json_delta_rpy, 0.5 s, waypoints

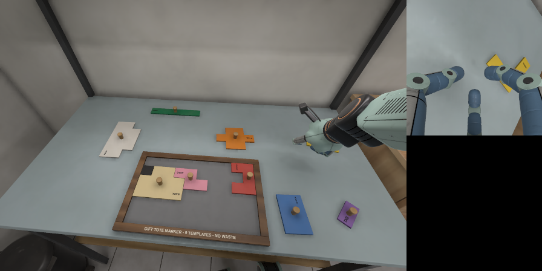R 404 -197 89, 51 -22 -83, -14 -98 17, 32, tips 0 -24 146, 21 12 146, -21 12 146. Base. Camera 81 197 528, 67 -12 -73, -17 -99 0

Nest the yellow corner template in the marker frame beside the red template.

{"arm": {"position": {"x": 29.8, "y": -112.6, "z": -33.4}, "rotation": {"roll": 14.4, "pitch": 30.4, "yaw": 6.5}, "thumb": {"thumb_x": 0.0, "thumb_y": -0.1, "thumb_z": 0.0}, "index": {"index_x": 0.1, "index_y": 0.0, "index_z": 0.0}, "middle": {"middle_x": -0.1, "middle_y": 0.1, "middle_z": 0.0}}, "base": {"forward": 0.1, "left": 0.1, "turn_left": 0.0}}
